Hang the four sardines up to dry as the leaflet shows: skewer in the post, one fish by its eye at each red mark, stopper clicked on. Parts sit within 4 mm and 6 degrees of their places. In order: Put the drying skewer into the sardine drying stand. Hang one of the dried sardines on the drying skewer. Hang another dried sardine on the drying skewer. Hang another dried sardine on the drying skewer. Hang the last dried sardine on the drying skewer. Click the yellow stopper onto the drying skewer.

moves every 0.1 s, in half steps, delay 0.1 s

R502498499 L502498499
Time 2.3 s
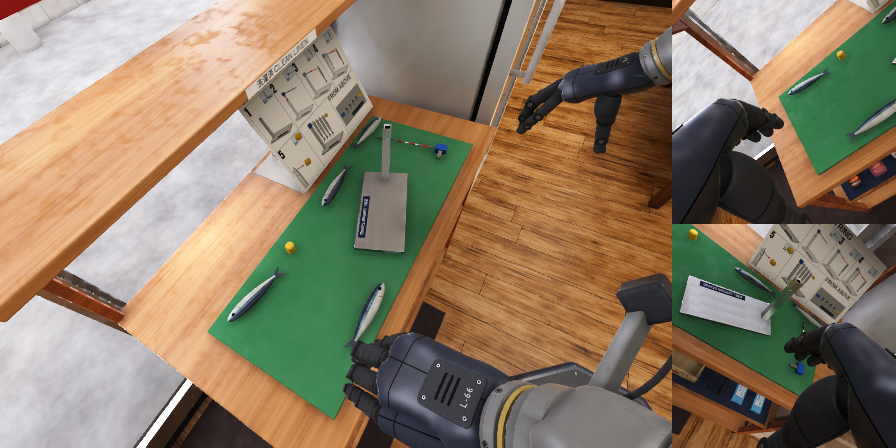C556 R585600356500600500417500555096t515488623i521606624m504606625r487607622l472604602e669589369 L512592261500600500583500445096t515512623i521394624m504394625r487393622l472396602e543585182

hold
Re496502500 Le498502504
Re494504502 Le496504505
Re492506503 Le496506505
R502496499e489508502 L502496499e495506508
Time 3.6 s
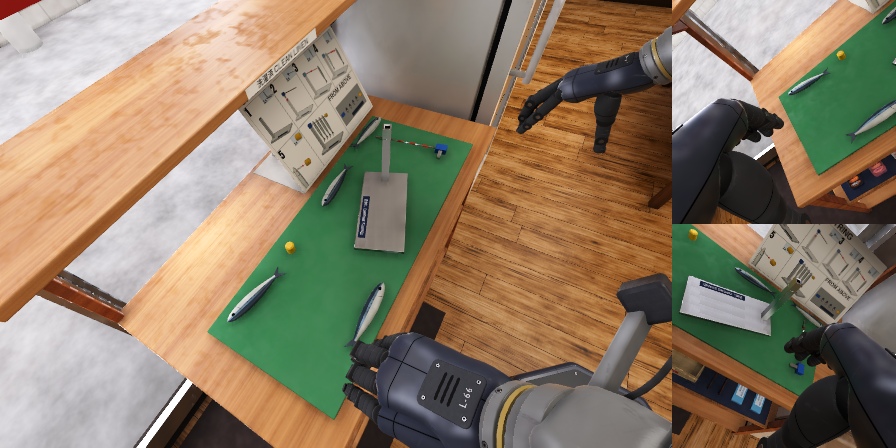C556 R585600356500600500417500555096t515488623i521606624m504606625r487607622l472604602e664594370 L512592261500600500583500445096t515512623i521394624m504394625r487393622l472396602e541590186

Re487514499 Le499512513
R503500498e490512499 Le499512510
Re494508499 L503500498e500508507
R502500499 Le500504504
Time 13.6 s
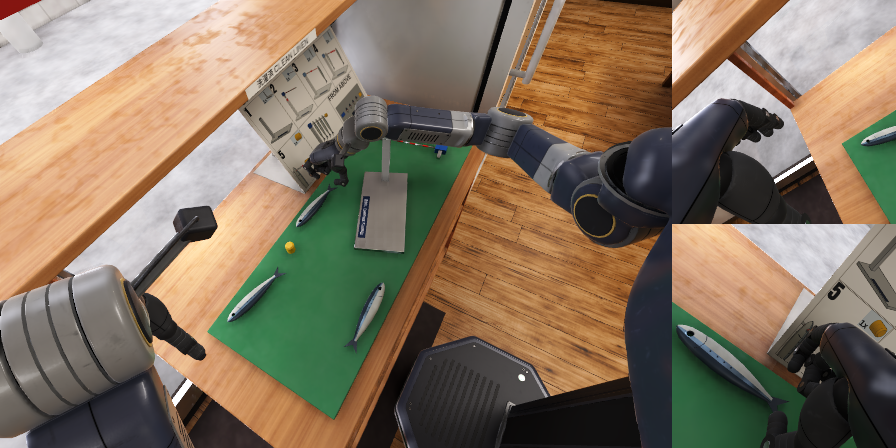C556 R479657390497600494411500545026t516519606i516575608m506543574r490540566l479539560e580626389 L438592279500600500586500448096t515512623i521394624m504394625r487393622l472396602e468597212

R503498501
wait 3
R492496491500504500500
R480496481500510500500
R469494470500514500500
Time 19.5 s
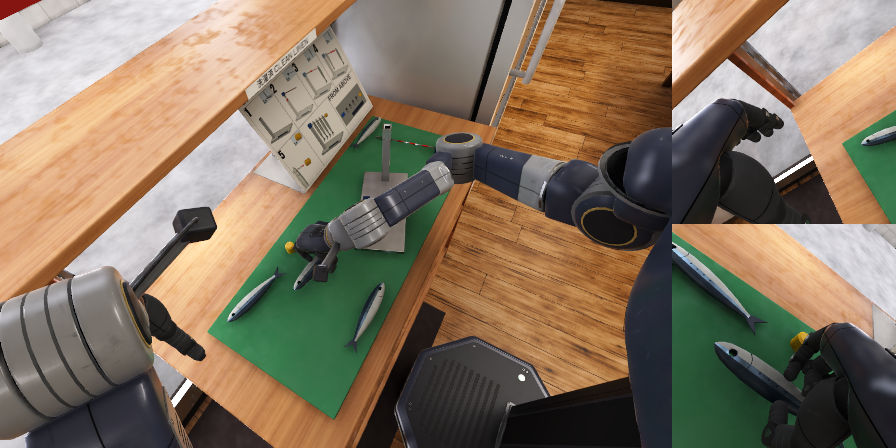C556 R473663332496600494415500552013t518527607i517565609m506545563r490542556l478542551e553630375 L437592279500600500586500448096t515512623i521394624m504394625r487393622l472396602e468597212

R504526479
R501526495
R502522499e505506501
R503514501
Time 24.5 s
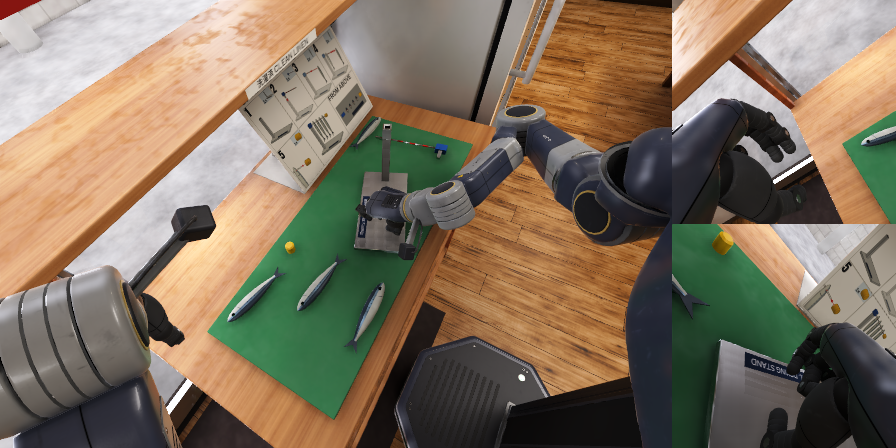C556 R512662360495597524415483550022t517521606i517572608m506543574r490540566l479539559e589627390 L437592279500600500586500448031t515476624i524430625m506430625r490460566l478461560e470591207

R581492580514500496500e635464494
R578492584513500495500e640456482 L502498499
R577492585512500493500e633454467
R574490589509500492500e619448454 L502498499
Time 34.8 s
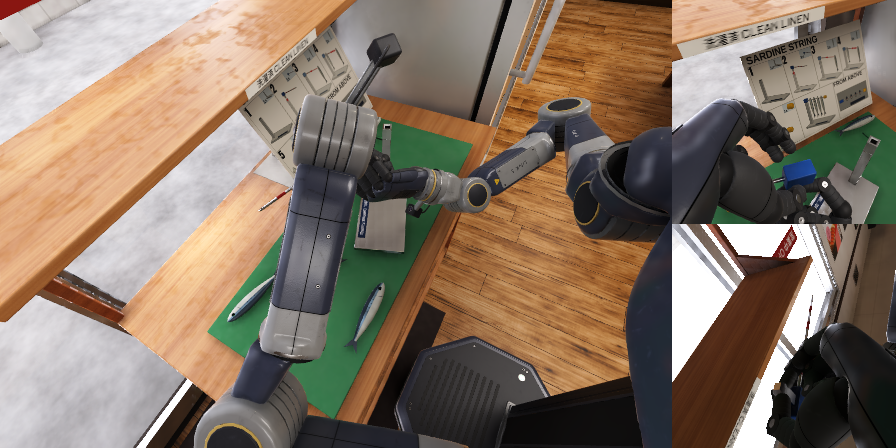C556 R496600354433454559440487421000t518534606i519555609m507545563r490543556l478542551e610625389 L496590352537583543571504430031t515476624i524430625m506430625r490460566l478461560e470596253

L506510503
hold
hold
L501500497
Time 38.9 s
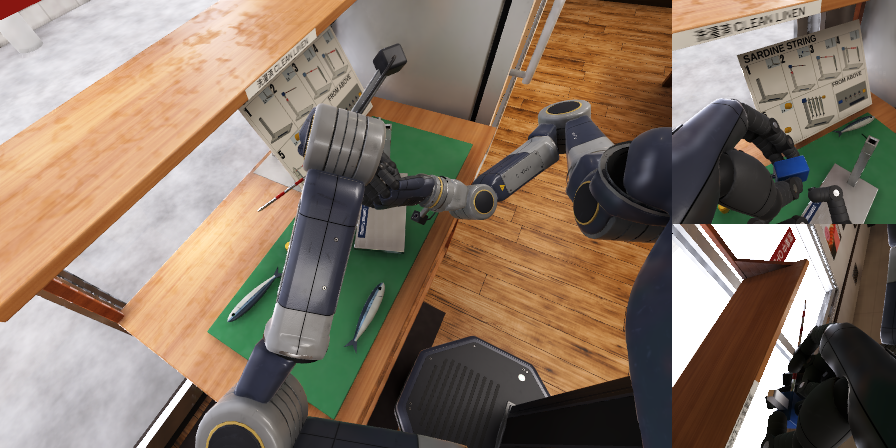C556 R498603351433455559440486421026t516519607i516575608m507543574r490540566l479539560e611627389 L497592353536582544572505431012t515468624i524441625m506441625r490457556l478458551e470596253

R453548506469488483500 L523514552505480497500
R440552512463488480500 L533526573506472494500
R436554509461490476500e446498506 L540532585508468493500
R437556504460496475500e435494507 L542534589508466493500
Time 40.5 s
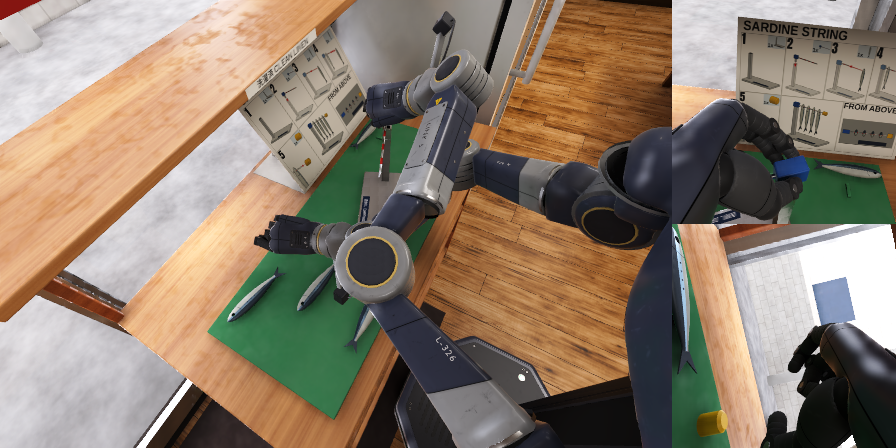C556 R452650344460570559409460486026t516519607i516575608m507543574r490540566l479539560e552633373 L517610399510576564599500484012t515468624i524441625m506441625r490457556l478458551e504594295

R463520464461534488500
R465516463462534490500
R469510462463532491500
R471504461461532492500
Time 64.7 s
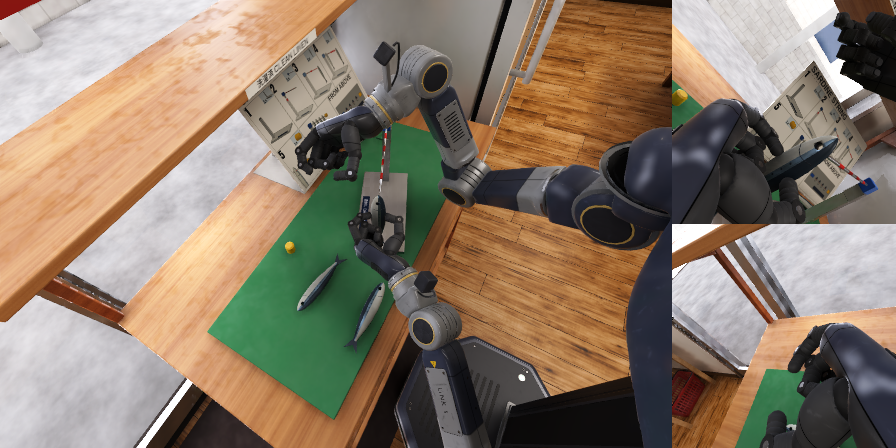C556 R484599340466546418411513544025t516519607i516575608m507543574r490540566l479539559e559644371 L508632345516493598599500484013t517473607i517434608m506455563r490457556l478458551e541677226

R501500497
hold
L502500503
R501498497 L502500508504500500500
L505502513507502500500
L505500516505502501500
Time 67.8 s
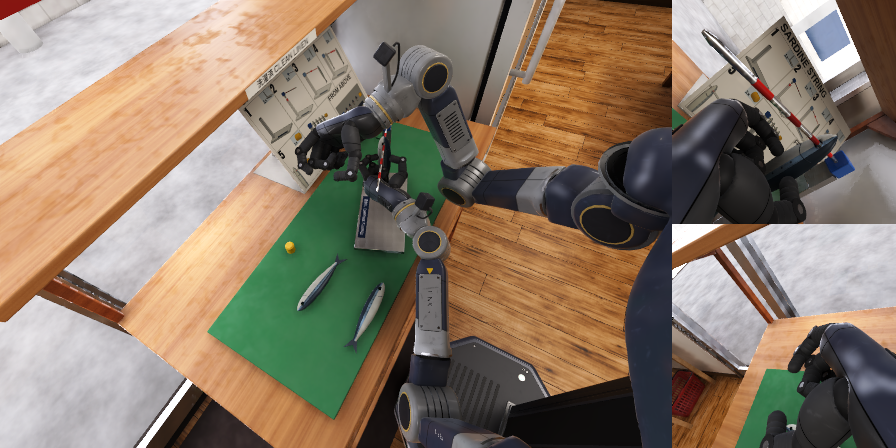C556 R484600340466546418411513544025t516519607i516575608m507543574r490540566l479539559e559644371 L515632386518489598598501482012t518472606i517434609m506455563r490457556l478458551e524669261

L502498511
L501498502
hold
L501498497
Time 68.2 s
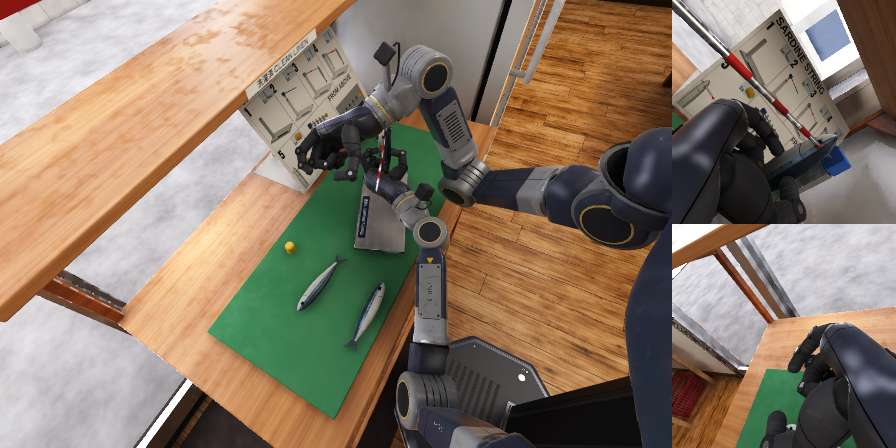C556 R484600340466546418411513544025t516519607i516575608m507543574r490540566l479539559e559644371 L515631390518489598598501482012t518472606i517434609m506455563r490457556l478458551e524667264

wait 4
L500498496
hold
Lt499495498
hold
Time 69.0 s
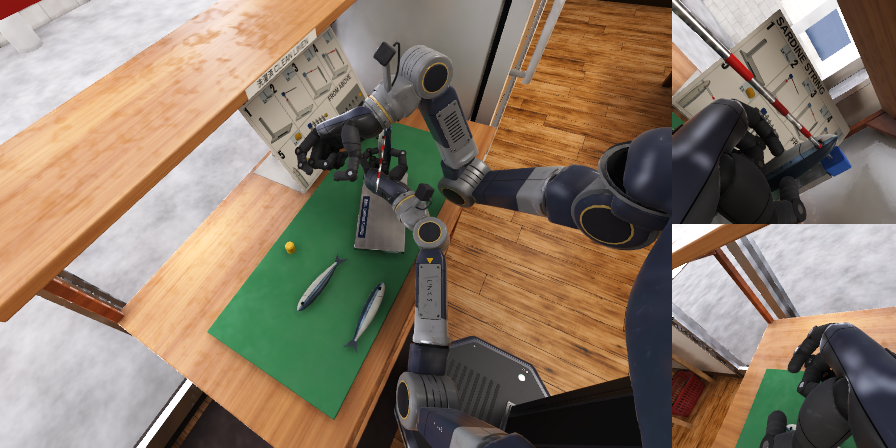C556 R484600340466546418411513544025t516519607i516575608m507543574r490540566l479539559e559644371 L515631390518489598598501482012t518472606i517434609m506455563r490457556l478458551e524667264

hold
Lt500498499i501504499
Lt501500500i500501500
Lt500502500i500498500
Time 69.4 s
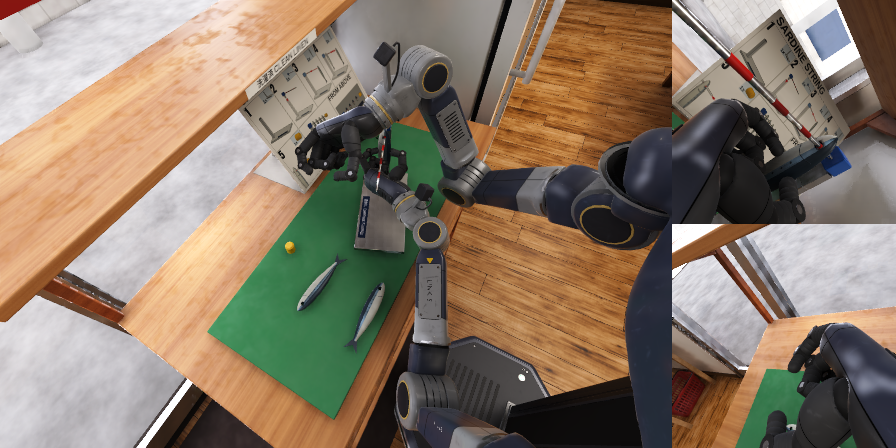C556 R484600340466546418411513544025t516519607i516575608m507543574r490540566l479539559e559644371 L515631390518489598598501482012t517472606i517434609m506455563r490457556l478458551e524667264

Lt500503500i500497500
Lt499505500i499495499
Lt499508500i499492499m500501503r500501502l500501501
Lt499506500m500500506r500504504l501503503
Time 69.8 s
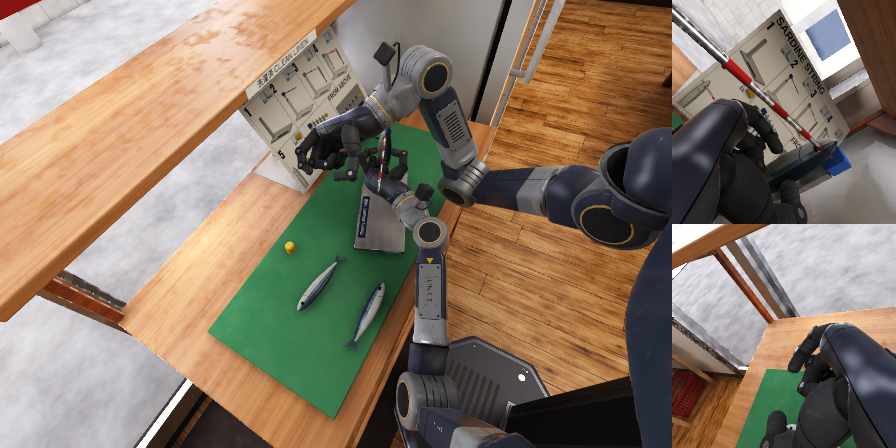C556 R484600340466546418411513544025t516519607i516575608m507543574r490540566l479539559e559644371 L515631390518489598598501482018t517476607i517430608m506455563r490457556l478458551e524667264

Lm500500506r500501505l500501504
Lm500500506r500501503l500501503
Lm500500505r500499505l500499504
R500500496502500499500 Lm500501505l501501504
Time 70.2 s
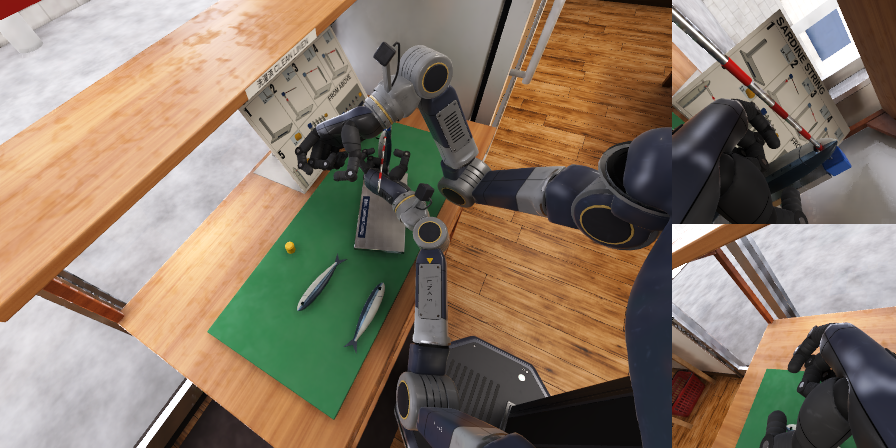C556 R484600340466546418411513544025t516519607i516575608m507543574r490540566l479539559e559644371 L515631390518489598598501482026t516481606i516425608m506456570r490459561l478460555e524667264

R499502494503500498500 Ll501501504
R497510490510500494500 Lr500500502
R493522483522498490500
R488538475533498485500 L500498493r500501501
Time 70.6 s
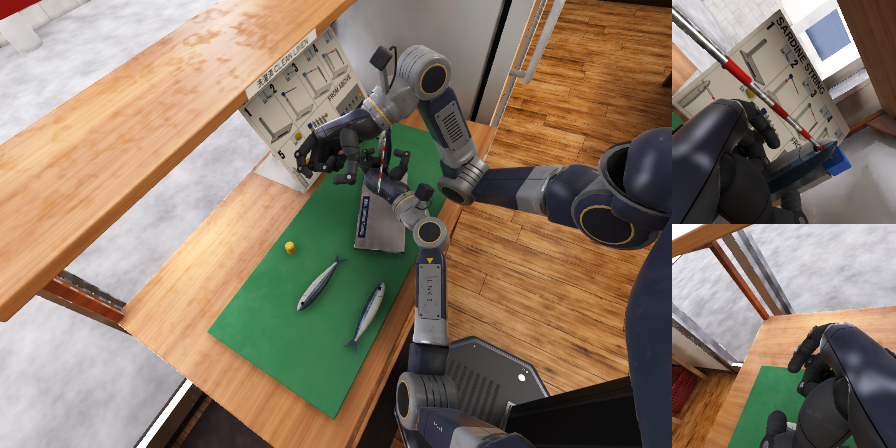C556 R483602339468552421411513544025t516519607i516575608m507543574r490540566l479539559e558643371 L515631390518489598598501482025t516481606i516425608m506457574r490459565l479461559e524667264

R487556469538498483500 L500498488r500501501
R487568466541500483500 L497502479
R489576465545500486500 L496504465501500502500
R488580463545502486500 L495510447499500505500
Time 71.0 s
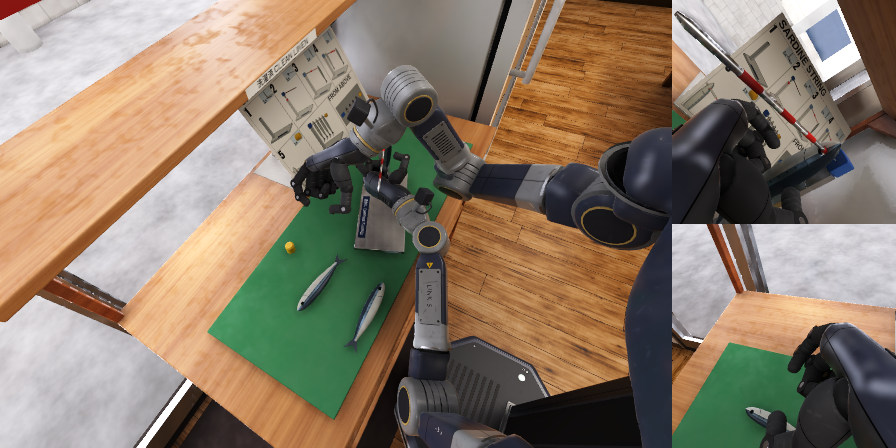C556 R481616334477576440412511547025t516519607i516575608m507543574r490540566l479539559e555639371 L514632386518489598598501482025t516481606i516425608m506457574r490460566l479461559e524668262

R488580463543502487500e487494494 L492520431493502508500
R486580464543502487500e484492493 L492534417489504513500
R483582471543502487500e479494487 L493542407487504517500
R480586477539502487500e478498482 L494544406485504518500
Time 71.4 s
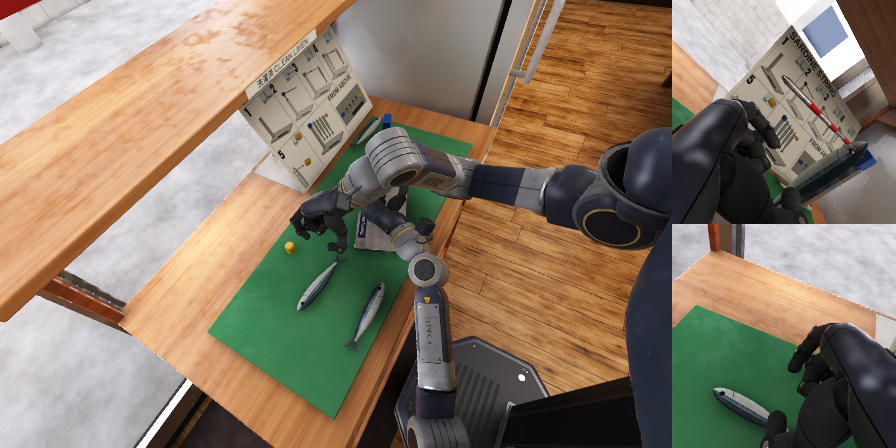C556 R478635327486594469414504551025t516519607i516575608m507543574r490540566l479539559e552638370 L513638371520497598598508480025t516481606i516425608m506457574r490460566l479461559e527674248

R480586481533500486500e482502480 L495540415485504518500
R484572488525500488500e486504483 L497532430488504516500
R490552494517500493500e491504489 L499526445489504513500
R494530497510500497500 L501522453489504513500
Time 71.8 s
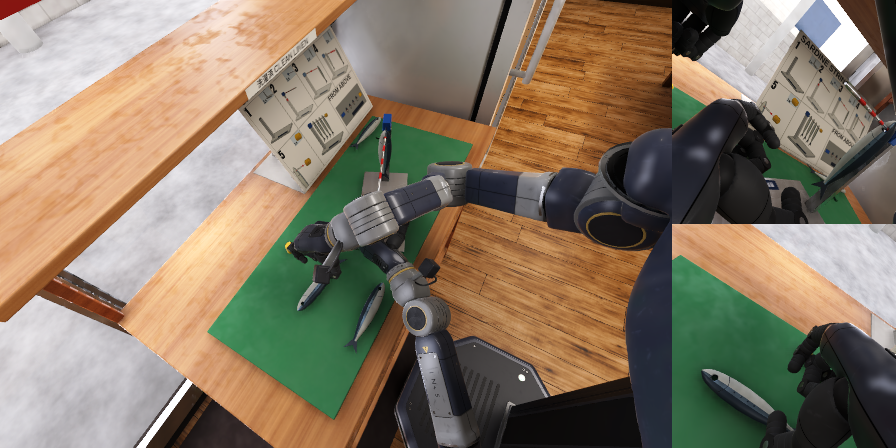C556 R474653325495599491414501551025t516519607i516575608m507543574r490540566l479539559e548638366 L511647353522510597596517476025t516481606i516425608m506457574r490460566l479461559e538678228

L502518455491502512500
R502500499 L499518454491502512500
L499520454490504515500
L502520451488504516500
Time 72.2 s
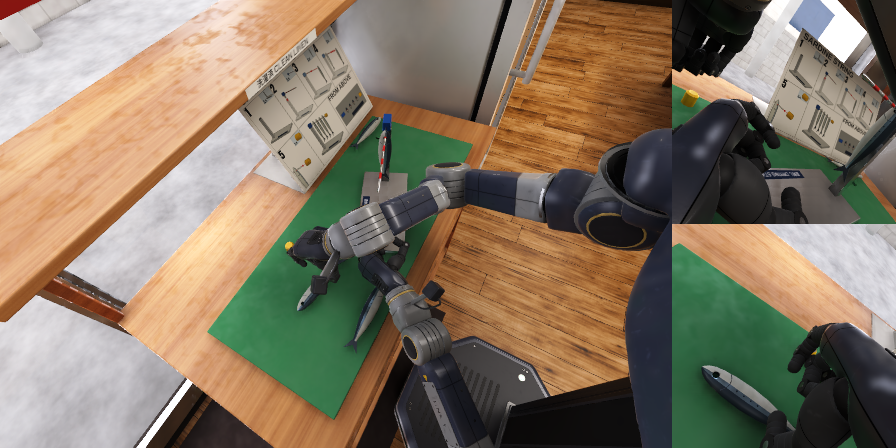C556 R473655325496600494414500551025t516519607i516575608m507543574r490540566l479539559e548639365 L511652343523519595593524473025t516481606i516425608m506457574r490460566l479461559e548677219

L503520445485504518500
L505520440481504523500
L505518437478506526500
L509512439474508531500
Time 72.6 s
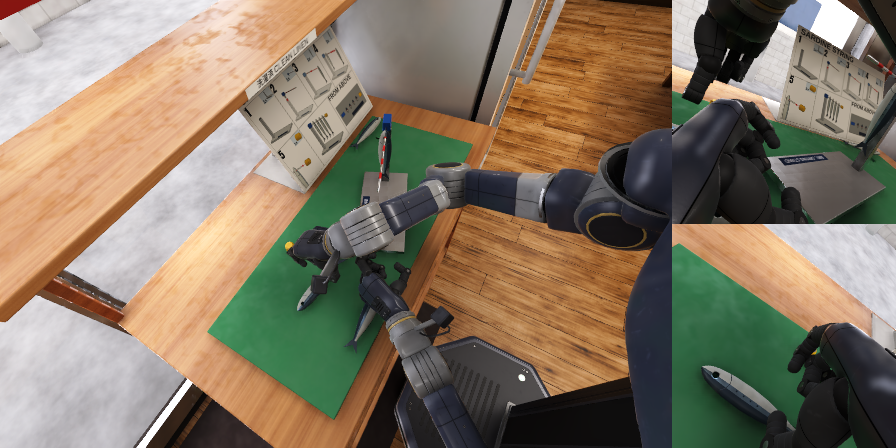C556 R473655325496600494414500551025t516519607i516575608m507543574r490540566l479539559e548639365 L511657330521534591588534467025t516481606i516425608m506457574r490460566l479461559e553674208

L514504444472508535500
L516496456470508536500
L520486470470508536500
L519482480474506531500
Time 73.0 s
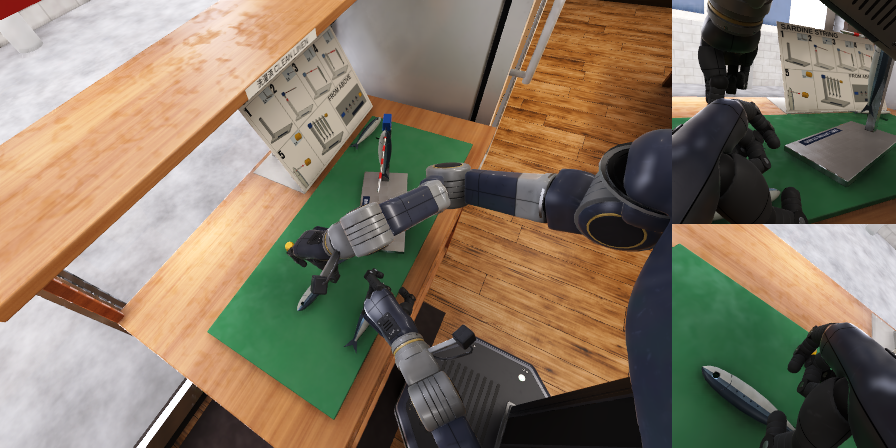C556 R473655325496600494414500551025t516519607i516575608m507543574r490540566l479539559e548639365 L513658319515558580575547453025t516481606i516425608m506457574r490460566l479461559e554670198

L515486489481504520500
L509490495490502510500
L504494500496502505500
hold
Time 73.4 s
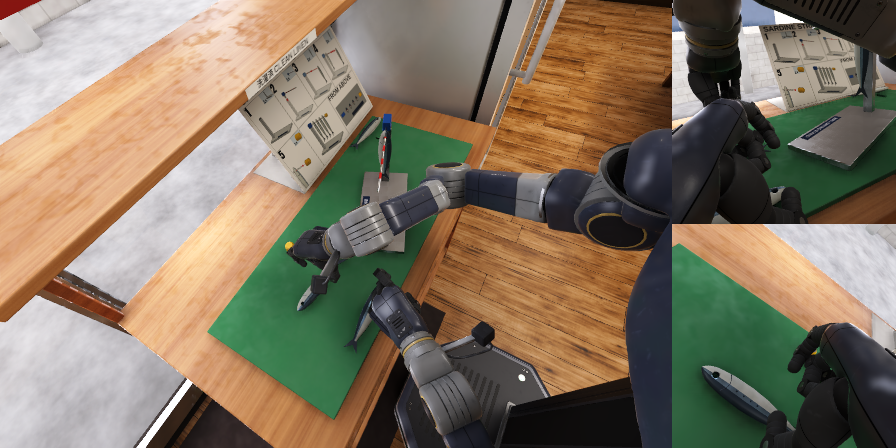C556 R473655325496600494414500551025t516519607i516575608m507543574r490540566l479539559e548639365 L515656316508569572567550445025t516481606i516425608m506457574r490460566l479461559e553670199

hold
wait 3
R503500501 L504500502
hold
hold
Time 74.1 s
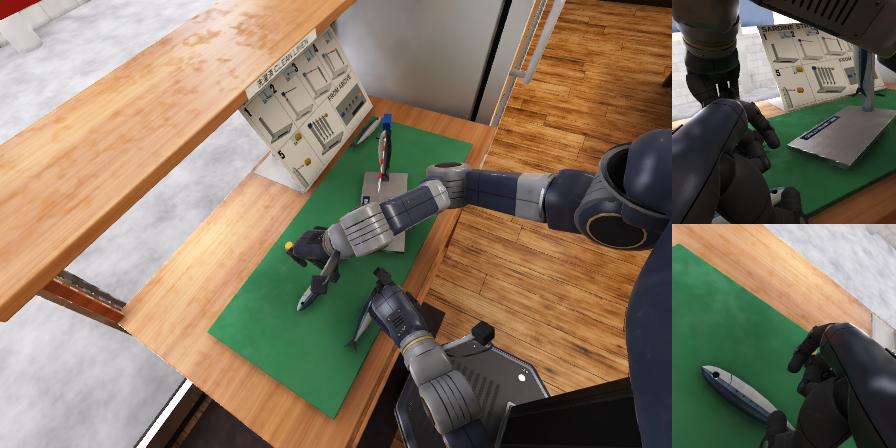C556 R473655325496600494414500551025t516519607i516575608m507543574r490540566l479539559e548639365 L516656317508569572566550445025t516481606i516425608m506457574r490460566l479461559e552670199

L502500499
hold
R502500499
R502508499500502500500
R502520499500506500500
R502536496500512500500
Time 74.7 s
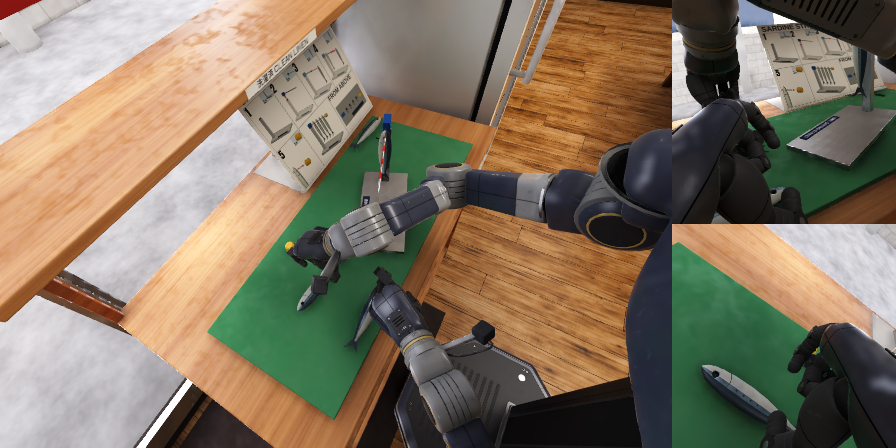C556 R473656325496600494414500552025t516519607i516575608m507543574r490540566l479539559e548639365 L516656317508569572566550445025t516481606i516425608m506457574r490460566l479461559e552671199

R502548496500514500500
R502548496500512500500
R502542499500508500500
R502534499
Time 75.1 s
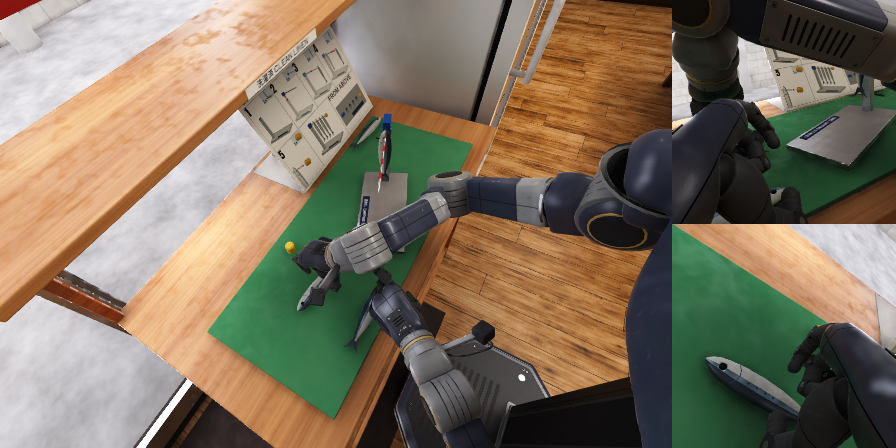C556 R473666325496600494419500559025t516519607i516575608m507543574r490540566l479539559e550644362 L516656317508569572566550445025t516481606i516425608m506457574r490460566l479461559e552671199

R503526501e509506499
R502518499
R502512499
hold
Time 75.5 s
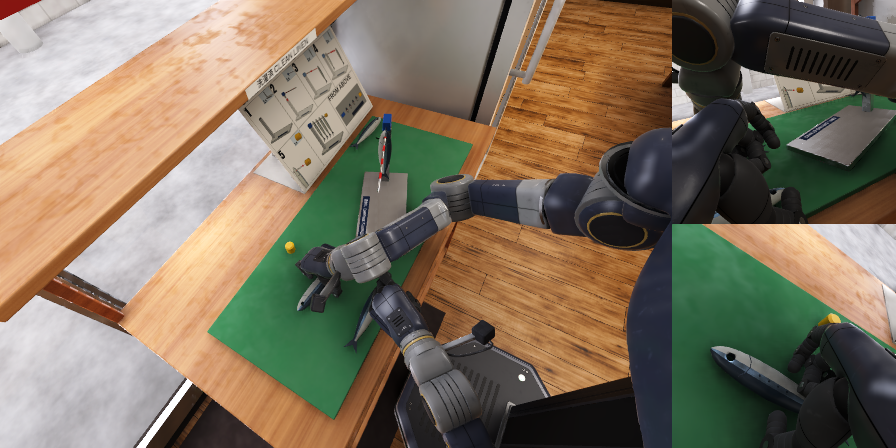C556 R473672325496600494420500560025t516519607i516575608m507543574r490540566l479539559e552647362 L516656317508569572566550445025t516481606i516425608m506457574r490460566l479461559e552670199

hold
R502496499t500504500i500496500
R502494499i500495500
R502494499t500504500
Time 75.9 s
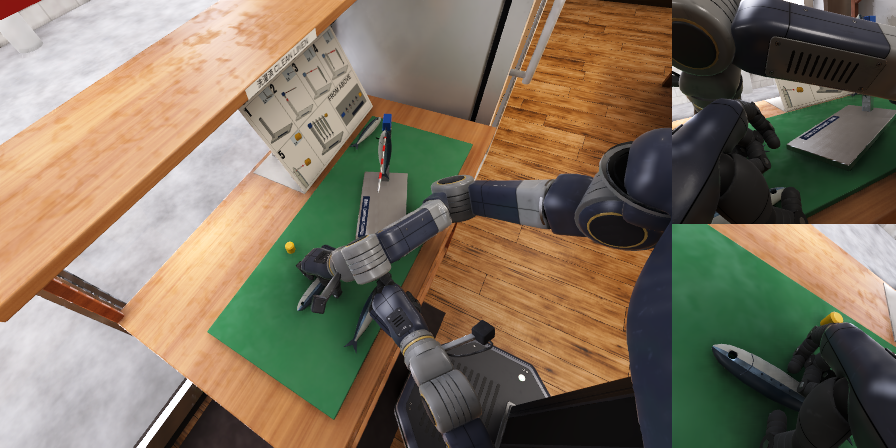C556 R474672325496600494420500560023t517521607i517573608m507543574r490540566l479539559e552647362 L516656317508569572566550445025t516481606i516425608m506457574r490460566l479461559e552670199

R502494499i500495500
Ri500495500
Rt501503500i501495500
Rt501503500i500500501
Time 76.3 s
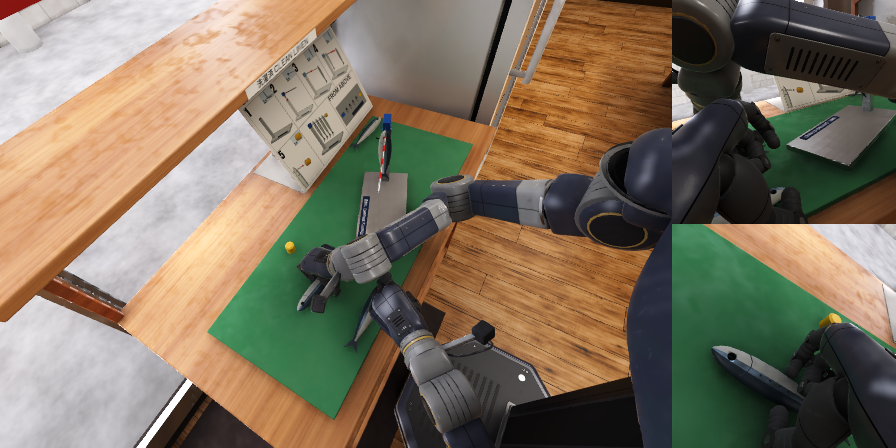C556 R474672325496600494420500560017t517524607i517567608m507543574r490540566l479539559e552647362 L516656317508569572566550445025t516481606i516425608m506457574r490460566l479461559e552670199

Rt501504500i500501500
Rt500504500
Rt499500499i500498499
Rt500501498i501495498m500500498r500500499l500501499
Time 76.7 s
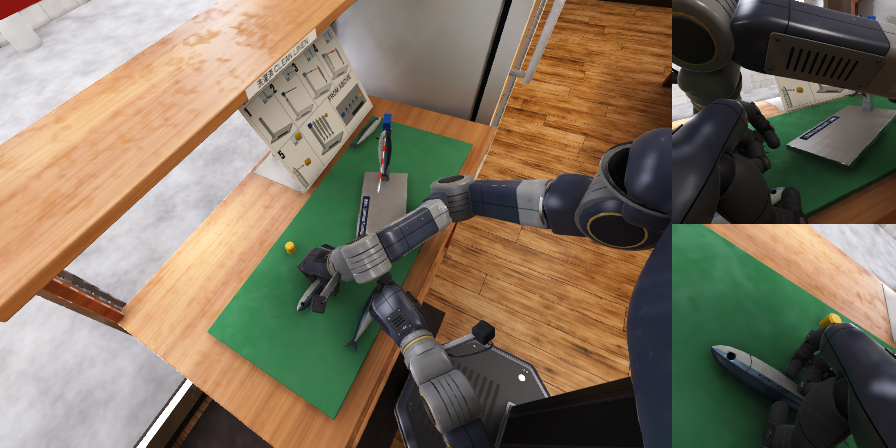C556 R474672325496600494420500560013t517528607i517567608m507543574r490540566l479539559e552647362 L516656317508569572566550445025t516481606i516425608m506457574r490460566l479461559e552670199

Rm500500497r500500497l500500498
Rt501503499i501495499m500500497l501500497
Rt500504499m500500497r500500497l501500497
R502498499t500505499i501494499m500500497r500500497
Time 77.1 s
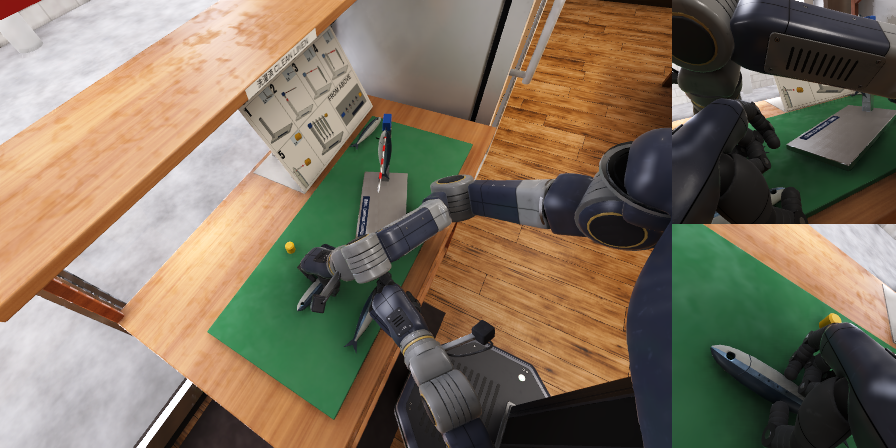C556 R474672325496600494420500560012t518527606i518565607m507543571r490540563l479539557e552647362 L516656317508569572566550445025t516481606i516425608m506457574r490460566l479461559e552670199

R502494499t500505498i501493498m500500497r500500497l500500498 L496494498504498495500
R502486499i501493497m500500497r500500497l500500498 L491486496510496490500
R502472499 L484472493516492479500
R504462500497500502500m500500497r500501497l500501498 L477462492522490471500
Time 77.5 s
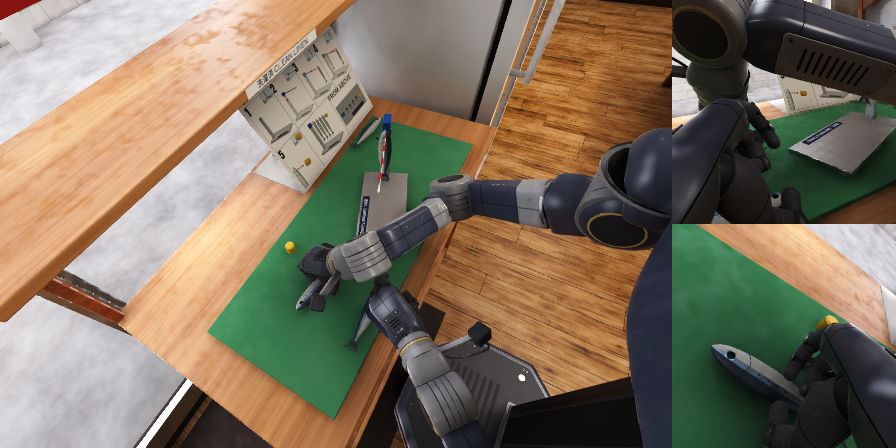C556 R474669325496600494420500560012t518527607i518565608m507543567r490540560l479539554e551646362 L514654316510564576571549449025t516481606i516425608m506457574r490460566l479461559e553670199

R510450497486496504500 L473454493528488465500
R514440496476492507500e511494519 L471448494531486461500
R517428497466488508500m500501498r499501499l500501499 L469446495531486461500
R520422498456486507500 L470448496531486461500
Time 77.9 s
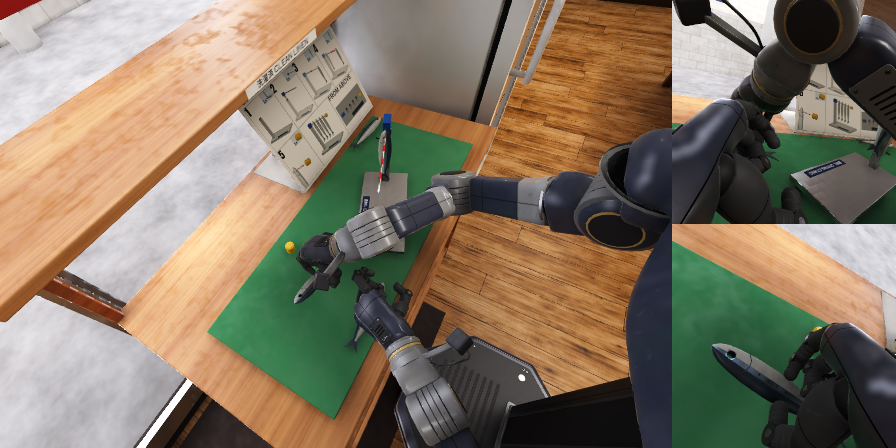C556 R475658323493598481418505557012t518527607i518565608m507543565r490541557l479540553e552644364 L508643315518543589587536466025t516481606i516425608m506457574r490460566l479461559e555671202

R517416497452484505500 L470448496532486463500
R511414496451484503500m500501499r500501499l500501499 L470448496534486462500
R507412496452486500500e496486509 L469448495534488462500
R505412497452486497500e489478509 L468448493535488464500
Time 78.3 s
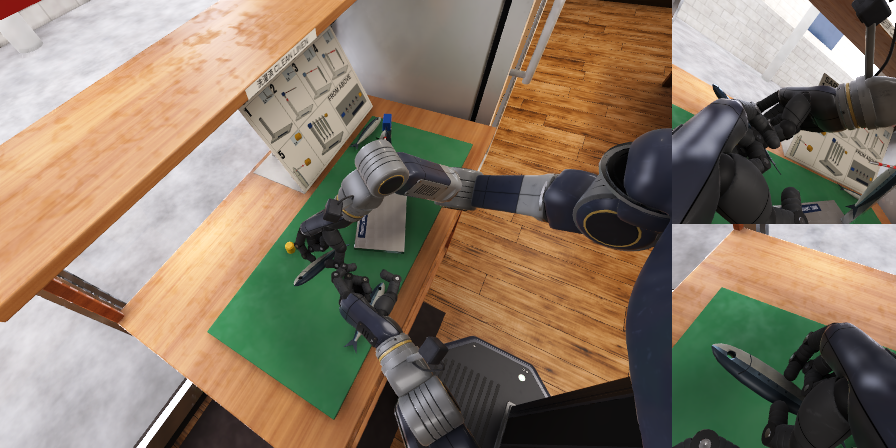C556 R478639321494584446412520542013t518527607i518565608m507545563r490542557l478541552e555645367 L501630315517514598597515481025t516481606i516425608m506457574r490460566l479461559e556673208

R504410495454486496500 L468452493535488464500
R502408492453486495500 L467454491535488464500
R503412489454488492500 L464454490535488464500
R502420487458492492500 L462456490536488466500
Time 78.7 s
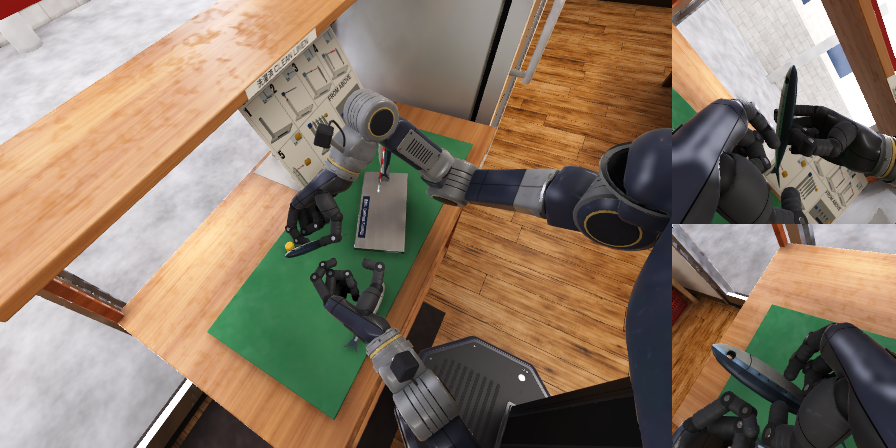C556 R479618319503560420409535523013t518527607i518565608m507545563r490542556l478542551e551640367 L493618314507485599599491491025t516481606i516425608m506457574r490460566l479461559e554675214

R503438489471494494500 L461460488537490465500
R502458492481496495500 L461462485538492466500
R501480495489498497500 L464466490535492468500
R503494498 L467468498531494473500
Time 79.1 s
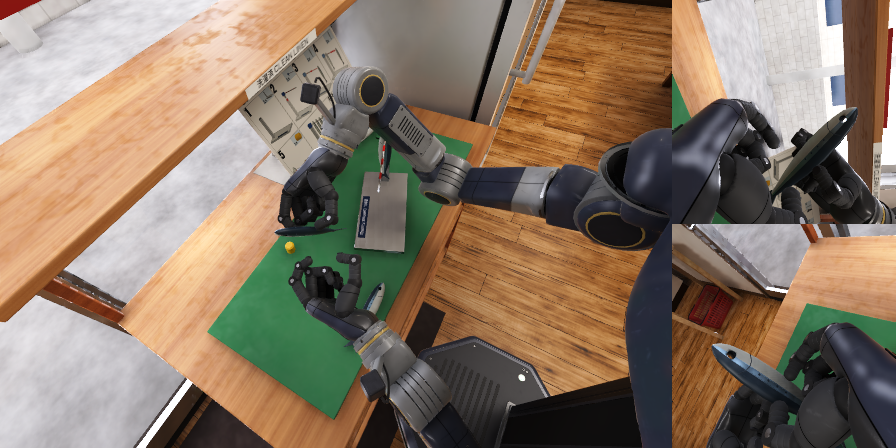C556 R479605317509542410410543511013t518527607i518565608m507545563r490542556l478542551e546635366 L483608311493458591594467492025t516481606i516425608m506457574r490460566l479461559e549677221

L475470510521496484500
L485472522511498491500
L492478526
L495484524501500497500
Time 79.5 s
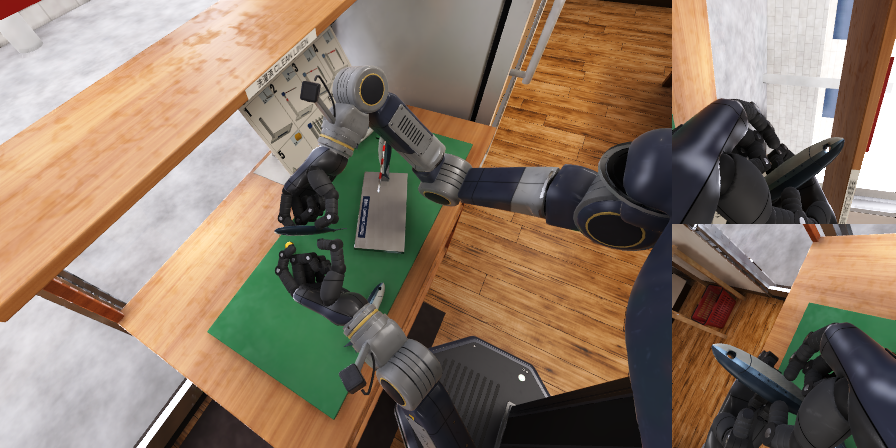C556 R480605317509541409410543511013t518527607i518565608m507545563r490542556l478542551e546635366 L478602314485448584590458489025t516481606i516425608m506457574r490460566l479461559e540678228

L500488516
L502492511
L502496503
hold
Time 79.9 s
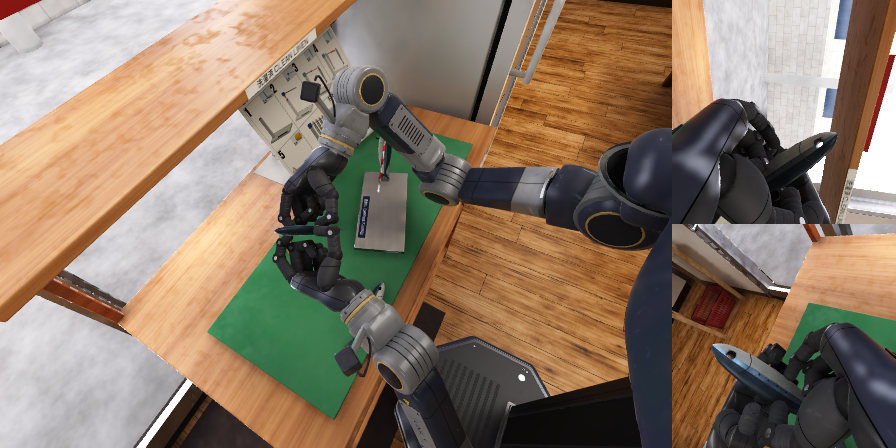C556 R480605317509542409410543511013t518527607i518565608m507545563r490542556l478542551e546635366 L477600318485448584590457489025t516481606i516425608m506457574r490460566l479461559e535677233

hold
hold
hold
L501498497
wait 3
L502498499501502497500t501495500i501505500
